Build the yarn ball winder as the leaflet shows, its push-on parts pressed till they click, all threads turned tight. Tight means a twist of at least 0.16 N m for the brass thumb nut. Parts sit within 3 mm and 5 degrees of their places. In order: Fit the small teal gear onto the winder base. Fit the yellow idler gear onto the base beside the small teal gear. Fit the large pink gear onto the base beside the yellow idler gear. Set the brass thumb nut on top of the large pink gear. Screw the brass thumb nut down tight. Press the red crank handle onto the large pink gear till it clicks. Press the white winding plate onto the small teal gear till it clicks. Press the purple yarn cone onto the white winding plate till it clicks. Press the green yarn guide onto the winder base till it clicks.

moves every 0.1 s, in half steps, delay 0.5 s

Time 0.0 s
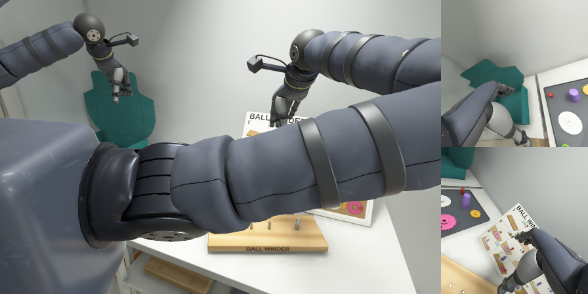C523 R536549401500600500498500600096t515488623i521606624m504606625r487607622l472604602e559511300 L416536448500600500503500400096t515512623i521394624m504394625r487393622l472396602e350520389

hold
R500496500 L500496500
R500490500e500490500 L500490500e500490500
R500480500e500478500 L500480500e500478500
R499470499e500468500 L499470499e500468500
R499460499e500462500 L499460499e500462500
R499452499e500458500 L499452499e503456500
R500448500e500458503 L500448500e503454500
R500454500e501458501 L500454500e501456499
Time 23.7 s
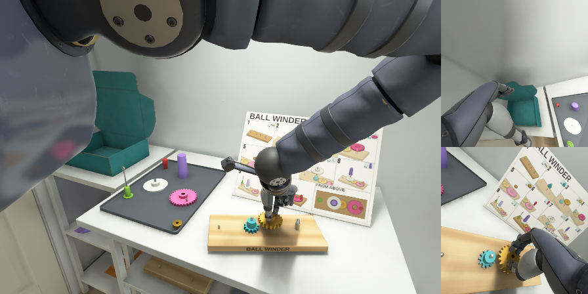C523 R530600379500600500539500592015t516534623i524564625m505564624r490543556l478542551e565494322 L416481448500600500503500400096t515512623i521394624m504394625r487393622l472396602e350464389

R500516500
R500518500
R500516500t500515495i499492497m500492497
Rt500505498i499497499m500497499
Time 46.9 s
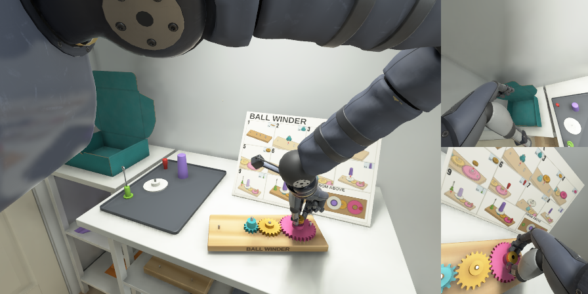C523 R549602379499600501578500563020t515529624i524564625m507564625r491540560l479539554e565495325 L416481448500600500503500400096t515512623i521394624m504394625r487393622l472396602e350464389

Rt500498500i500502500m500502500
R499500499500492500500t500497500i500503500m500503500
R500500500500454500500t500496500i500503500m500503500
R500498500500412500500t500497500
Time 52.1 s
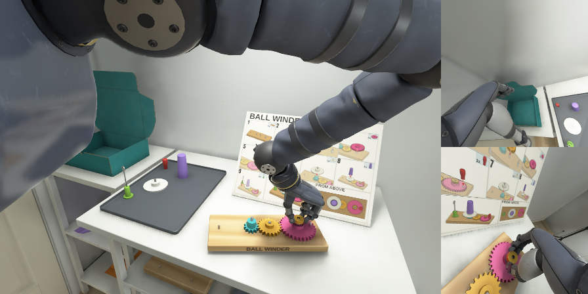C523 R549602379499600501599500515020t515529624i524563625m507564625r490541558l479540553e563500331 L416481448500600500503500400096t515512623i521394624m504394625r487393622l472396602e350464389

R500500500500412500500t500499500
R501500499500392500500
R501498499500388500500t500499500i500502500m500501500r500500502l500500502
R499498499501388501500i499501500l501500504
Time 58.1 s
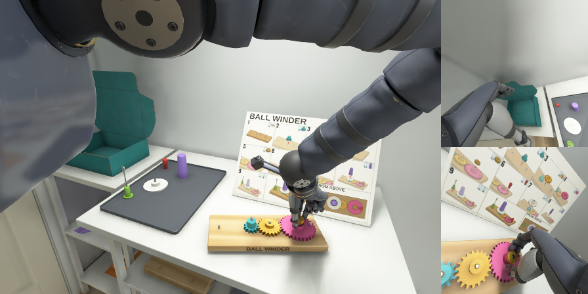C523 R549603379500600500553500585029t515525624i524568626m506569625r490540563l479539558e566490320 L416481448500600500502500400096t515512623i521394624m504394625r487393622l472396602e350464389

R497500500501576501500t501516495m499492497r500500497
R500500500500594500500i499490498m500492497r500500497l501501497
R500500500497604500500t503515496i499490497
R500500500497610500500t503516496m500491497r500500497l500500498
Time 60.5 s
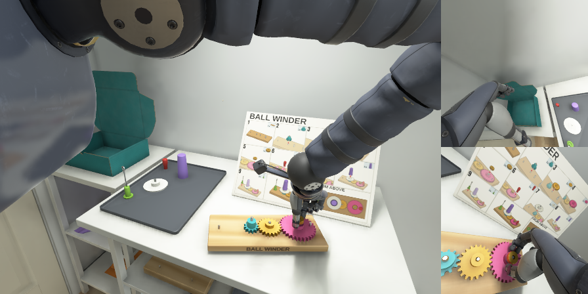C523 R549603379500600500539500592027t515526624i524568625m507567625r490540565l479539559e566489319 L416481448500600500503500400096t515512623i521394624m504394625r487393622l472396602e350464389

R500498500500510500500r500500497
R499498501500542500500i498490498m500491497r500500497l501501497
R500498503500572500500t501515496r500500497
R500500500500590500500r500500497l500500498
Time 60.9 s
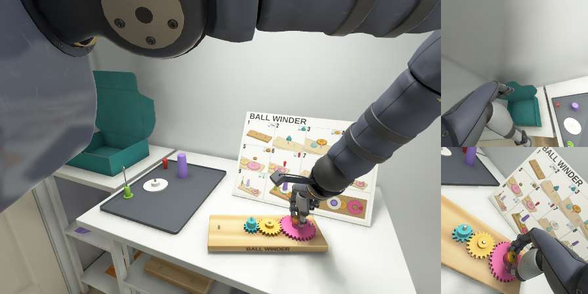C523 R549603379500600500502500600021t516528624i524565625m506565626r490540566l479539559e566486317 L416481448500600500503500400096t515512623i521394624m504394625r487393622l472396602e350464389

R500500500500602500500i499492497r500500497l500500498
R500500500497608500500
R500500500497612500500e488548555
R500500500499612499500r500501498l500501499
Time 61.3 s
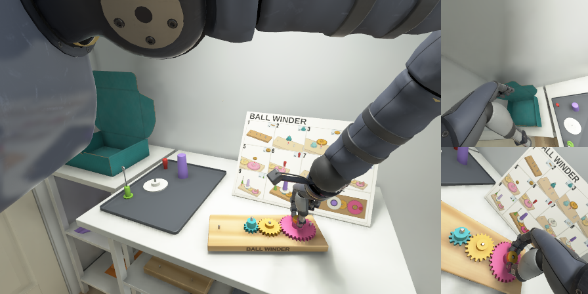C523 R549603379500600501516500599020t515529624i523564625m506564625r490540562l479539556e566487317 L416481448500600500503500400096t515512623i521394624m504394625r487393622l472396602e350464389

R500500500499612499500
R499500499499588499500t501508498i499496499m500496498r500500499
R499500499499544499500t500501500i500501500m500500501r500499501l500499501
R499500499500512500500t500499500i500501500m500501500
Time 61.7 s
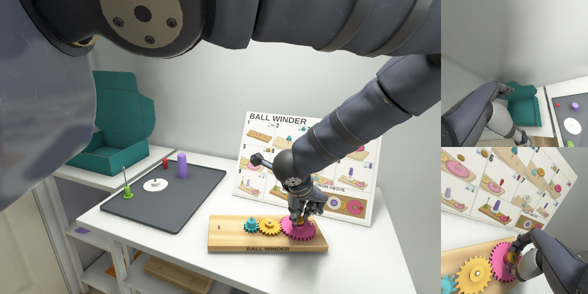C523 R549603379499600501579500561020t514529624i524563625m506564625r491540559l479540553e565495323 L416481448500600500503500400096t515512623i521394624m504394625r487393622l472396602e350464389

R499500499500498500500t500497500i500503500m500502500
R500500500500470500500t500496500i500503500m500503499
R500500500500426500500i500503500m500503500
R500500500500398500500m500503500r500500501
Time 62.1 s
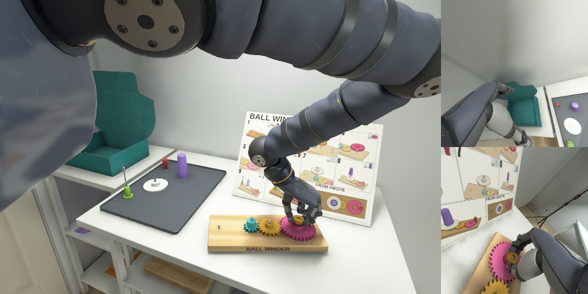C523 R549603379500600500599500487020t515529624i524563625m506564625r491540557l479541552e562504334 L416481448500600500503500400096t515512623i521394624m504394625r487393622l472396602e350464389

R500498497501390501500i500502500m500502500r500500502l500500502
R500498497501386501500r499501505l500500503
R500498500500386500500t501500500
R500498500500392500500t501506500i500495500m500495500r500501505l501500505
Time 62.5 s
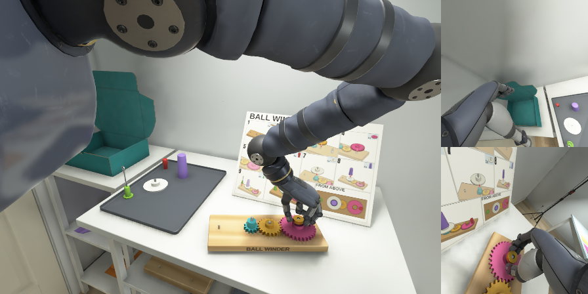C523 R549603379500600500600500499028t514525624i524567625m506567625r491539558l478540553e562502332 L416481448500600500502500400096t515512623i521394624m504394625r487393622l472396602e350464389

R501500499501404501500t501505500
R501500499501414501500t500505500i500495500m500495500
R503500497500446500500t500499500i500495500m500495500l500500501
R503500497500484500500t500504499i500499500m500498499
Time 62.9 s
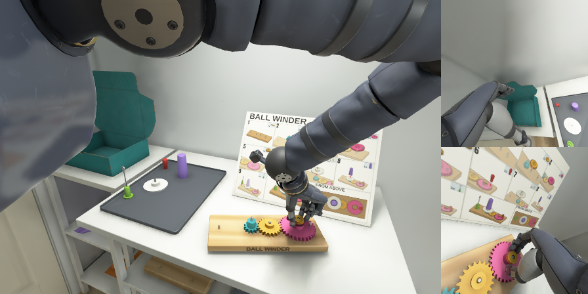C523 R549603379500600500576500566031t514524624i524569625m506570625r490540561l478539555e565494323 L416481448500600500503500400096t515512623i521394624m504394625r487393622l472396602e350464389

R500500500500530500500t500510497i499496498m500496497r500500498l500500498
R497500500500566500500t501517495i498493497m500493496r500500497
R499500499500586500500t501513496i499495498m500495498l501500497
R500498500500600500500t502514496i499494498m500494498r500500497
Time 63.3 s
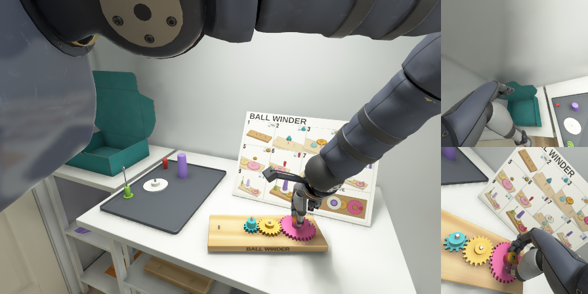C523 R549603379500600500506500600023t516527625i524565626m506565626r490541566l479539559e566487317 L416481448500600500503500400096t515512623i521394624m504394625r487393622l472396602e350464389

R500498500500610500500t503515496i499493498m500493498r500500497l501500498e494542544
R499500501499612499500i498492498m500492497l500500498
R500500503499612499500r499500497l500500498
R501500501499612499500l500500498
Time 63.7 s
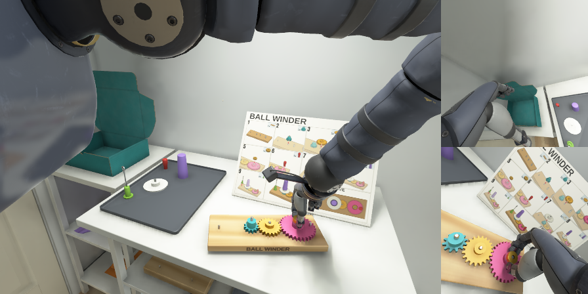C523 R549603379500600500528500596021t514529624i524564625m506564625r490541564l479539558e566488318 L416481448500600500503500400096t515512623i521394624m504394625r487393622l472396602e350464389

R500498500499594499500t501510498i499495499m500496499r500500499
R499498501500554500500t500502500i500499500m500499500r501500501l500500501
Rt500499500i500501500m500501500
Rt500498500i500503500m500503500
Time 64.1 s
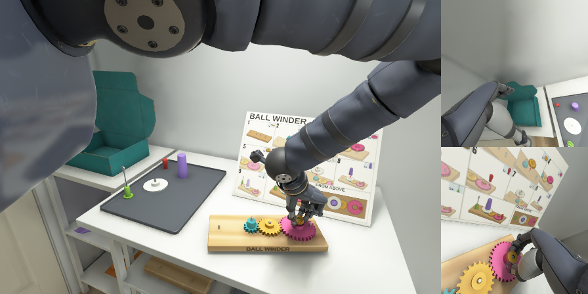C523 R549603379500600501593500537020t515529624i524564625m506564625r491540560l479539555e563499330 L416481448500600500503500400096t515512623i521394624m504394625r487393622l472396602e350464389

R500500500500480500500t500497500i500504500m500504500
R500500500500436500500
R501500499500400500500r500500501l500500501
R500500497500388500500t501499500m500501500r499500503l500500502
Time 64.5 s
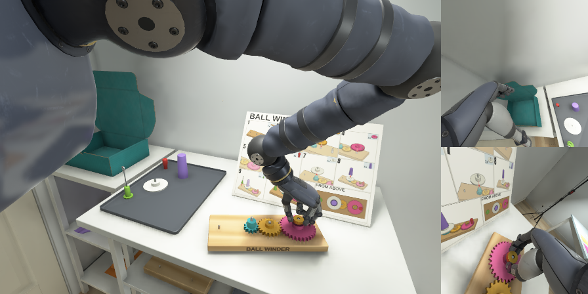C523 R549603379500600500599500483021t515528624i524564625m506565625r491540559l479539554e561504335 L416481448500600500503500400096t515512623i521394624m504394625r487393622l472396602e350464389

R500500497500388500500i500501500r499500503l500500503
R499498499501386501500r499501503l500500502
R499498499501390501500t500505500i500495500m500495500r500500503l500500503
R500500497500400500500
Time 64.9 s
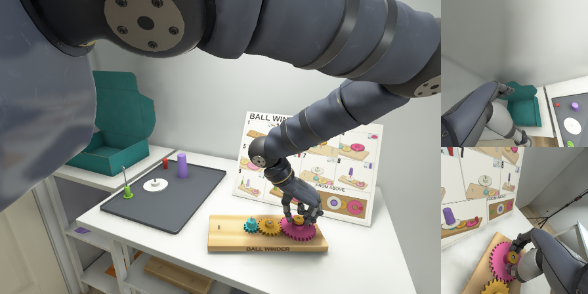C523 R549603379500600500600500504028t514525624i524568625m506569625r491540560l479539555e562502333 L416481448500600500503500400096t515512623i521394624m504394625r487393622l472396602e350464389

R501500499500410500500t500505500i500494500m500495500
R503500497500438500500t500501500m500499500r500500501
R502500496500474500500t500508498i499497499m500497499r500500499l501500499
Rt500514496i499494498m500494497r500500497l501500497
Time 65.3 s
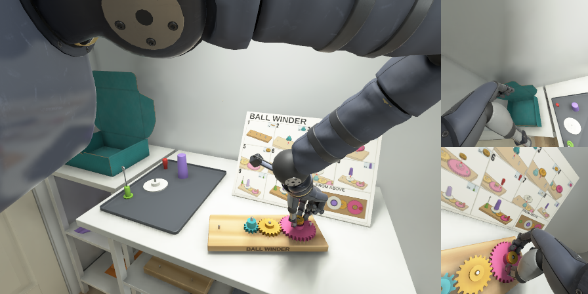C523 R549603379500600500555500583030t515525624i524569625m506569625r490541564l478539558e566490319 L416481448500600500503500400096t515512623i521394624m504394625r487393622l472396602e350464389

Rt500517495i499491497m500491496
Ri499491497r500500497l501500497
Rt500516495i498490497r500500497
R500498500500512500500m499491497l500500498
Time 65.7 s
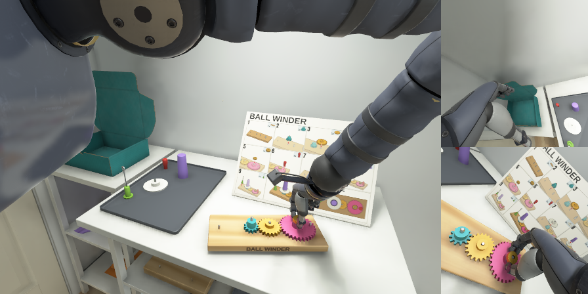C523 R549603379500600500503500600023t516527625i524565626m506565626r490540566l478539560e566487317 L416481448500600500503500400096t515512623i521394624m504394625r487393622l472396602e350464389

R500498503500544500500r500500497l500500498
R500498503500572500500
R500498500500590500500t502517495i499492498m500492497r500501497l500501498
R500500500500604500500
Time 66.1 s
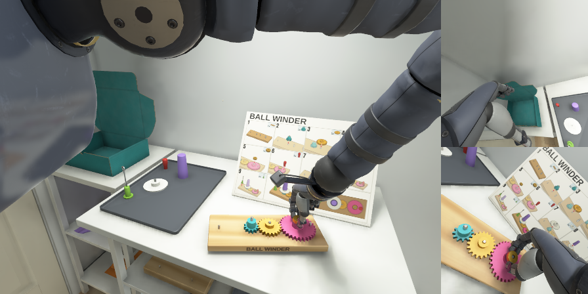C523 R549603379500600500503500600020t516529624i524564625m507565625r490540562l479539556e566487317 L416481448500600500503500400096t515512623i521394624m504394625r487393622l472396602e350464389

R500500500499610499500e492544548
R500500500499612499500r499501499l500501498
R500500500499612499500
R500500500499612499500
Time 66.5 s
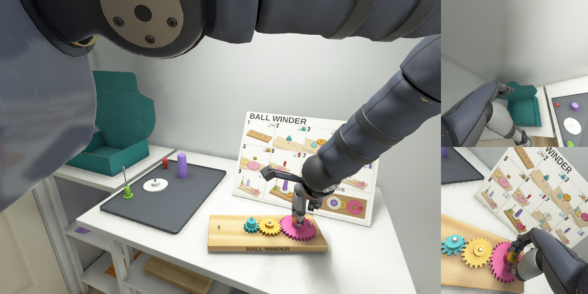C523 R549603379499600500541500591020t514529624i524563625m506564625r491540559l479540554e566490320 L416481448500600500503500400096t515512623i521394624m504394625r487393622l472396602e350464389

R500500500497584500500t501508498i499496499m500496499l500500501
R499500499499540501500t500499500i500501500m500501500r501500500
R499500499500510500500t500498500i500502500m500501500
R499500499500496500500t500497500i500503500m500502500
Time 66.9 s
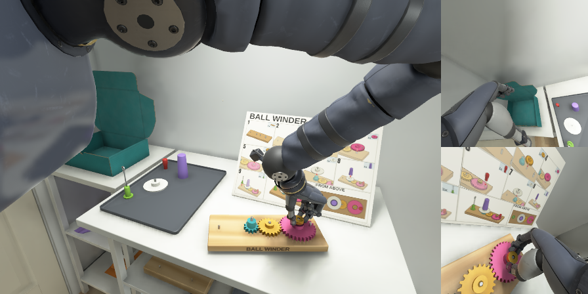C523 R549603379500600501591500541020t514529624i524563625m506564625r490541557l479541552e564497328 L416481448500600500503500400096t515512623i521394624m504394625r487393622l472396602e350464389

R500500500500466500500t500496500i500503500m500503500
R500500500500422500500i500503500m500503500
R500498500500396500500i500503500r500499502l500499501
R500498497500388500500t501499500r499499504
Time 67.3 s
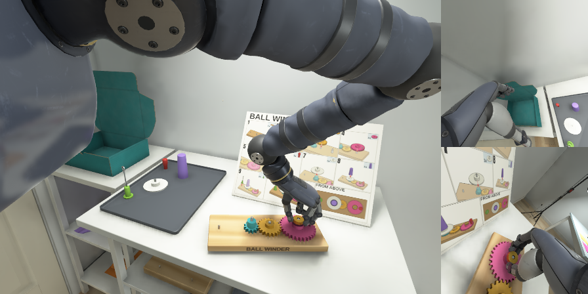C523 R549603379500600500598500482021t514528624i524564626m506565626r490542557l478541552e561504335 L416481448500600500502500400096t515512623i521394624m504394625r487393622l472396602e350464389

R500498497503386500500t501500500l501498503
R499498499501388501500t501501500i499498500m500498500r499500507l501499506
R500500497500394500500t500505500i499494500m500494500r500500506l501499506
R500500500501404501500i500494500
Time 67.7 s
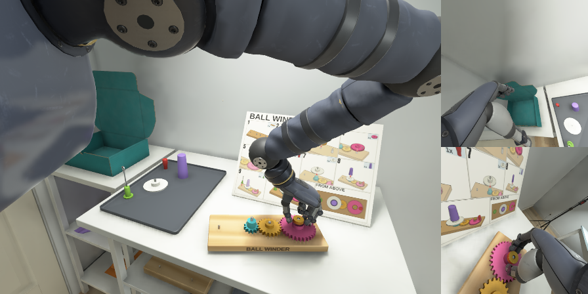C523 R549603379500600500599500510029t514524624i524568626m506568626r491542557l478541552e563502332 L416481448500600500503500400096t515512623i521394624m504394625r487393622l472396602e350464389

R501500499501416501500t500504500i500494499m500494499
R503498497500450500500i500498499m500498499
R500500497500490500500t500509498i499496499m500496498r500500498l500501498
R499498501501534501500t501515496i499492498m500493497r500500497l500500497
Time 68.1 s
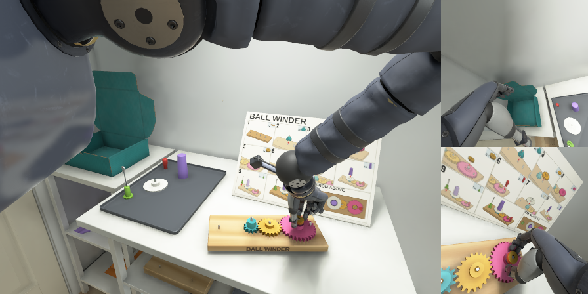C523 R549603379500600500558500581030t515524624i524569626m506569626r490540562l479539556e566491321 L416481448500600500503500400096t515512623i521394624m504394625r487393622l472396602e350464389

R499498501500570500500t501514496r500500497l501500497
R500500500500590500500t502511497i499495498m500494498r500500497l501500497
R500500500500602500500t502513496i499494498m500494497r500500497
R499500501499610499500t502515496i498493498m500493497r500500497l500500498
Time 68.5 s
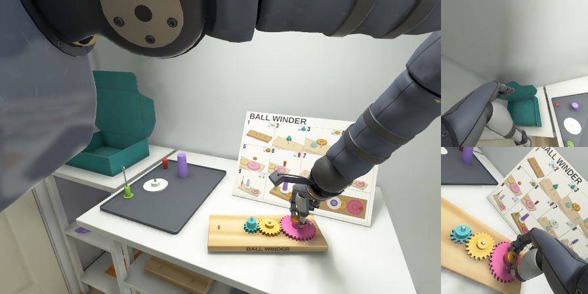C523 R549603379500600500503500600022t515527625i524565625m506564626r490540566l479539560e566487317 L416481448500600500503500400096t515512623i521394624m504394625r487393622l472396602e350464389

R499500501497612500500r500500497l500500498e488548555
R500498500499612501500l500501498
R500498500499612499500t503515495m499492497r500501497l500501498
R497500500499592499500t502509498i499496499m500496499r500500499l500500499
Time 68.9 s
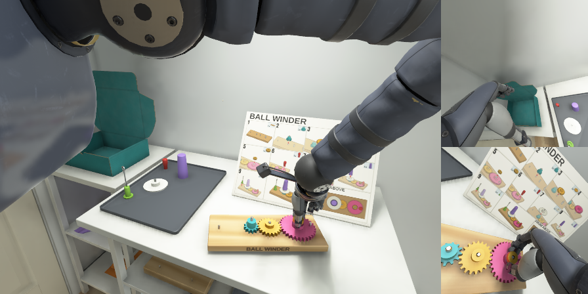C523 R549603379499600501555500584020t515528624i524563625m506564625r490540562l479539556e565492321 L416481448500600500503500400096t515512623i521394624m504394625r487393622l472396602e350464389

R497498500499550499500t500501500i500499500m500499500r500500501l500499501
Rt500498500i500501500m500501500
R500500500500500500500t500497500i500502500m500502500
R500500500500474500500t500496500i500504500m500503500
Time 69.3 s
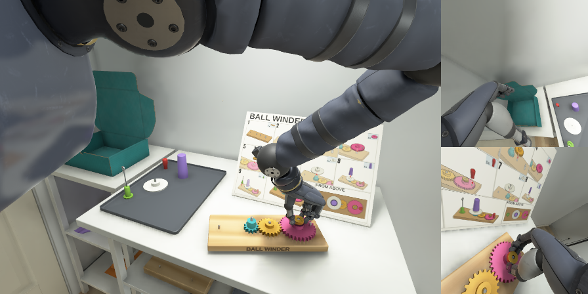C523 R549603379499600501597501525020t514528624i524563625m507564625r490540559l479540553e563499329 L416481448500600500502500400096t515512623i521394624m504394625r487393622l472396602e350464389

R500500500500430500500m500503500
R500500500500400500500t500499500i500503500m500503500r500500501l500500501
R500498497500390500500r500500502l500500502
R500498497501386501500t501500500
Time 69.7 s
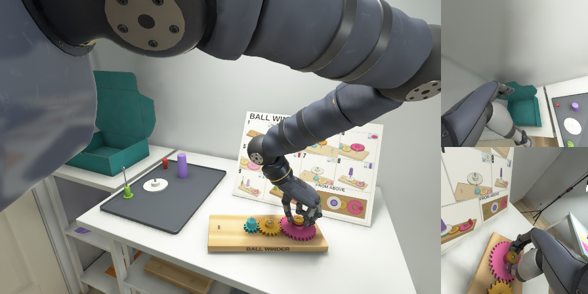C523 R549603379500600500598500482023t514527624i524565626m506565626r490540559l479539553e561504335 L416481448500600500502500400096t515512623i521394624m504394625r487393622l472396602e350464389

R499498499501386501500r500500502l500500502
R499498499500392500500t501505501i500494500m500494500r500500505l501500504
R499500499500402500500t500505500
R501500499501412501500t500505500i500494500m500494500
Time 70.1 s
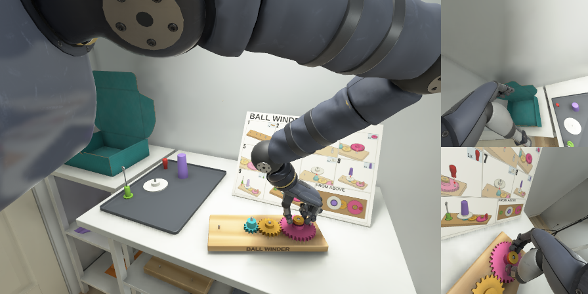C523 R549603379500600500593500536030t514524624i524569626m506569626r490540560l478539554e564498327 L416481448500600500503500400096t515512623i521394624m504394625r487393622l472396602e350464389

R503500497500442500500i500498499m500498499l500500501
R502500496500478500500t500510498i499496499m500496498r500500499l500500499
Rt500515496i499493498m500493497r500500497l500500497
Rt500512496m500494497
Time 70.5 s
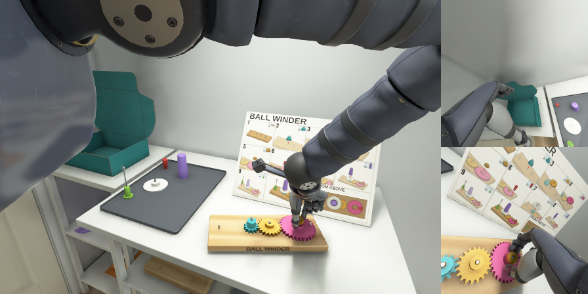C523 R549603379500600500545500589029t515525624i524568626m506569626r490540563l478539557e566490320 L416481448500600500503500400096t515512623i521394624m504394625r487393622l472396602e350464389

R500500500500502500500t500510497i499494498r500500497l501501497
R500500503500528500500t500509498r500500497
R499498501500562500500t500509498i499495498m500495498l501501498
R500498500500582500500i499496499m500496499r500500497l500500498
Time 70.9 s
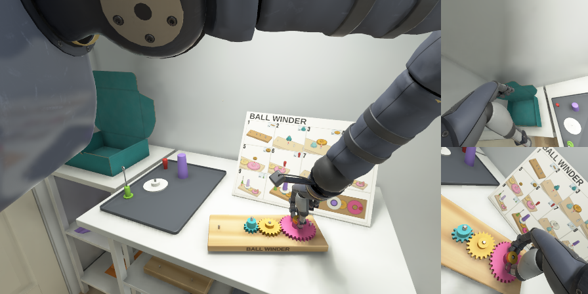C523 R549603379500600500503500600021t516528625i524564626m506565626r490540565l479539559e566487317 L416481448500600500503500400096t515512623i521394624m504394625r487393622l472396602e350464389

R500500500500596500500t502509498i499497499l500500498
R500500500499606499500t502510498i499496499r500500497l500500498
R500500500499610499500t502509498l500501498
R500500500500612500500
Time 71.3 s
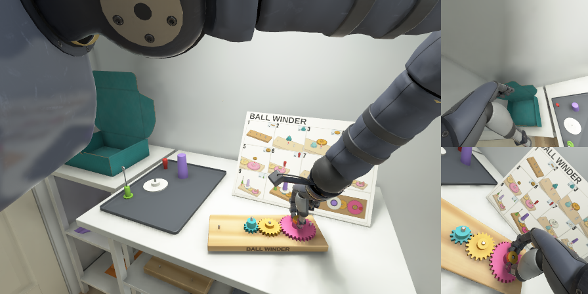C523 R549603379500600500512500599021t515528624i524563625m507564625r490540562l479540556e566487318 L416481448500600500503500400096t515512623i521394624m504394625r487393622l472396602e350464389

R500500500500612500500t502511497i499495498m499494498r499501499l500501499
R500500500497602500500t501508498i499496499m499496498e483540549
R497500500497562500500t500502500i500499500m500499500r501500500
R499498499499522499500t500499500i500501500m501501500r501499501l500499501
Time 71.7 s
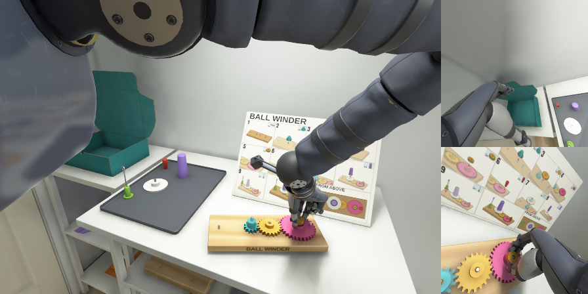C523 R549603379500600501581500559021t514528624i524564625m507565625r491540558l479540553e564497325 L416481448500600500503500400096t515512623i521394624m504394625r487393622l472396602e350464389

R499498499500502500500t500497500i500502500m501502500
R499500499500486500500t500496500i500503500m500503500
R500500500500444500500t500496500i500503500m500504500
R500500500500406500500i500503500m500503500
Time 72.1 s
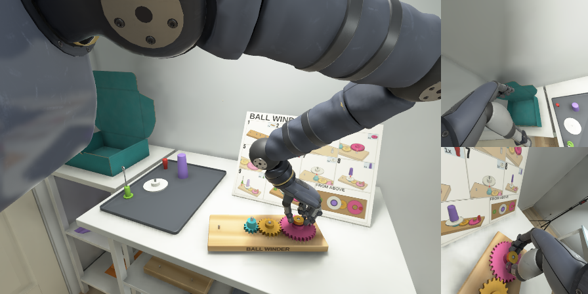C523 R549603379500600500600500491021t515529624i524564625m506565625r490541557l479541552e562504333 L416481448500600500503500400096t515512623i521394624m504394625r487393622l472396602e350464389

R501500499500390500500m500501500r499500502l500500502
R501498499501388501500r499500504l501498503
R500498497501386501500t501500500r500499504l501499505
R499500499500388500500t501506500i500495500m499494500r500500506l500499505
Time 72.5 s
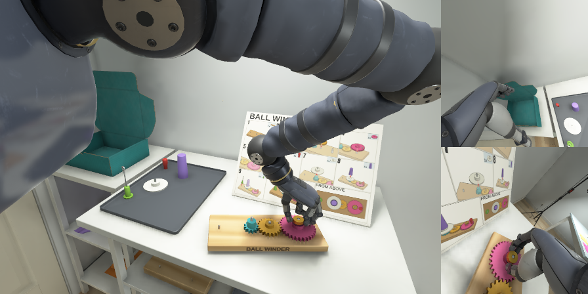C523 R549603379500600500599500486026t514526624i524567625m507568626r491540558l478540552e561505334 L416481448500600500503500400096t515512623i521394624m504394625r487393622l472396602e350464389

R499500499500400500500l500500504
R499498499501410501500t500505500i500494500m500494500
R503498497501430501500t499500500i500494500m500495500
R504500496500466500500t499505499i499499500m500498499
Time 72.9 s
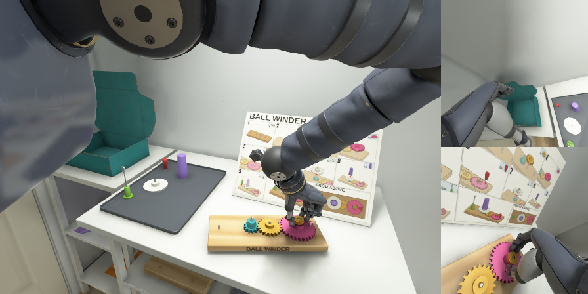C523 R549603379500600500581500558032t514523624i524569625m507570626r490540560l479540554e565496324 L416481448500600500502500400096t515512623i521394624m504394625r487393622l472396602e350464389

R501500499500508500500t500510498i499498499m500496498r500500498l500501498
R500500500500548500500t500513496i499496498m500495497r500500497l501500497
R499500501500574500500t501512497i499495498r500500497l501500497
R500500500500590500500t502513497i499494499m500493498r500500497l501500497
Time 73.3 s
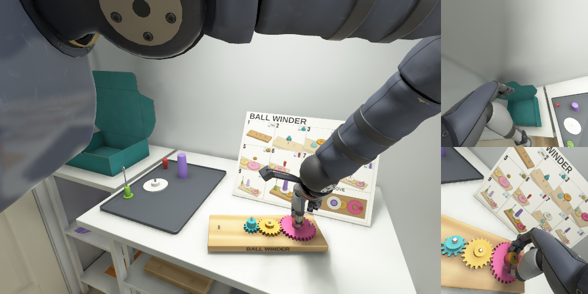C523 R548603379500600500518500598023t516526625i524564626m506565626r490540566l479539559e566488318 L416481448500600500503500400096t515512623i521394624m504394625r487393622l472396602e350464389

R500500500500604500500i499494499r500500497
R499500501499612499500r500500497l500500498
R499500501497612500500i499494498r500500497l500500498e487552553
R499500501499612501500
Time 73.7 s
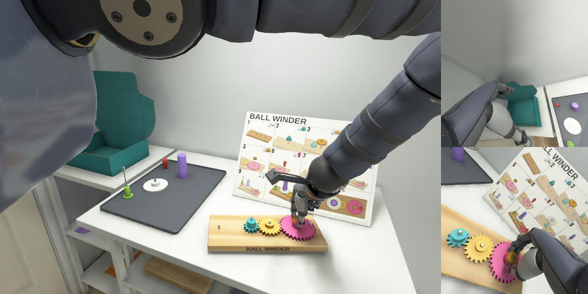C523 R549603379500600500520500598021t515528625i524564625m506564626r490540564l479539558e566488318 L416481448500600500503500400096t515512623i521394624m504394625r487393622l472396602e350464389

R499500501500610500500t502511497m499494497r500500498l500500498
R497500500499580499500t501505499i500498500m500497499r500501500l500500499
R497500500499538499500t500499500i500501500m500501500r500500501l500500501
Rt500498500i500502500m500502500
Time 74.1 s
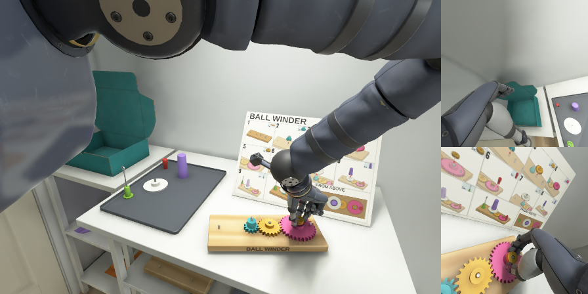C523 R549603379500600501588500548020t515528625i524563626m507564626r491540560l479539555e564499327 L416481448500600500503500400096t515512623i521394624m504394625r487393622l472396602e350464389

R500500500500496500500t500497500i500503500m500503500
R500500500500462500500t500496500i500503500m500503500
R500500500500418500500i499505500m500504500r500500502l500500502
R500500500500394500500i499503500r500501504
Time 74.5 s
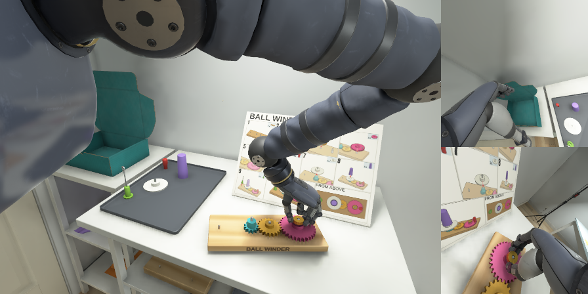C523 R549603379500600500599500486021t515528625i524564626m506564626r491540558l479539553e561505334 L416481448500600500503500400096t515512623i521394624m504394625r487393622l472396602e350464389

R501498499501388501500
R500498497501388501500m500500499r499501503l500500502
R499498499500388500500t500503500i500497500m500497500r499500503l500500504
R500500500500396500500t500506500i500493500m500494500
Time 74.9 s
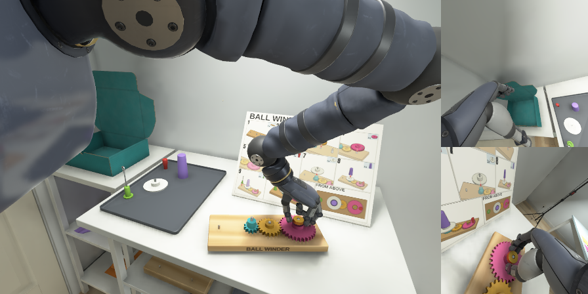C523 R549603379500600500600500502029t515524625i524568626m506569626r491540560l479539554e563503331 L416481448500600500503500400096t515512623i521394624m504394625r487393622l472396602e350464389

R500500500501406501500
R501500499501420501500t500501500i500493500m500494500
R503500497500452500500t500503499i500498499m500498499
Rt500508498i500497498m500497498r500500499l501500499
